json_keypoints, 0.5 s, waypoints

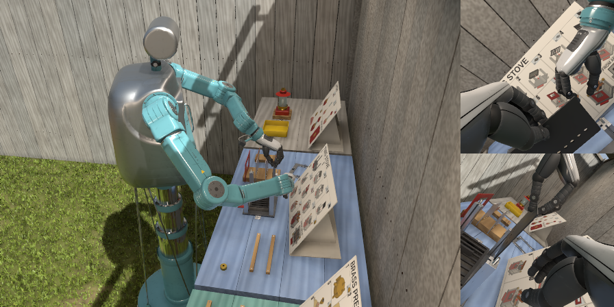R 495 -172 141, 17 30 -94, 47 81 34, 20, tips 15 29 125, 23 65 126, 6 64 126. L 465 -63 218, 12 -3 -99, -93 34 -13, 0, tips 16 -42 124, 25 -52 125, 6 -52 125. Base. Camera 107 -1424 1073, 11 86 -50, 99 -14 -3
{"right": {"points": [475.1, -208.2, 254.1, 485.9, -188.3, 134.5, 504.8, -155.8, 148.3], "thumb": [15.1, 29.4, 124.8], "index": [23.4, 64.7, 125.8], "middle": [6.2, 64.2, 125.7]}, "left": {"points": [450.3, -60.0, 337.0, 456.0, -59.6, 216.7, 474.6, -66.4, 219.3], "thumb": [15.6, -42.0, 123.6], "index": [24.9, -52.3, 124.7], "middle": [6.2, -52.1, 124.6]}, "base": [0.0, 0.0, 0.000]}

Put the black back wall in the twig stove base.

{"right": {"points": [474.9, -207.8, 254.4, 485.6, -188.2, 134.8, 504.7, -155.4, 148.7], "thumb": [15.2, 28.4, 124.8], "index": [23.4, 64.8, 125.8]}, "left": {"points": [450.5, -60.6, 332.4, 456.0, -60.1, 212.1, 474.7, -67.0, 214.6], "thumb": [21.2, -79.4, 100.3], "index": [18.4, -33.6, 114.8], "middle": [4.3, -32.4, 111.1]}, "base": [-0.1, 0.0, 0.000]}
